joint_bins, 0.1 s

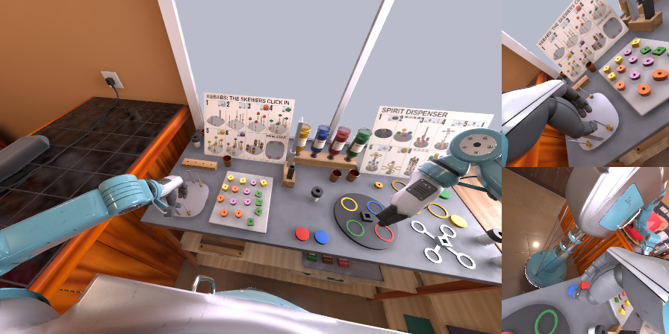R joints 42 59 -35 100 106 -105 -90, 347 -313 202, 0 0 -100, -59 81 0, 10, tips 15 29 124, 16 65 125, 6 44 74. L joints 1 62 -23 136 24 -71 53, 362 289 124, 0 0 -100, -100 0 0, 19, tips 15 -30 124, 21 -64 125, 4 -64 125. Torso joints 428. Base. Head 9 49. Camera 111 12 622, 65 10 -75, 15 -99 0

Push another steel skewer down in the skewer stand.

128 128 128 128 128 128 128 28 128 128 128 128 128 128 128 128 128 125 127 127 125 125 132 128 34 128 125 128 128 132 128 128 132 128 128 128 128 128 128 128
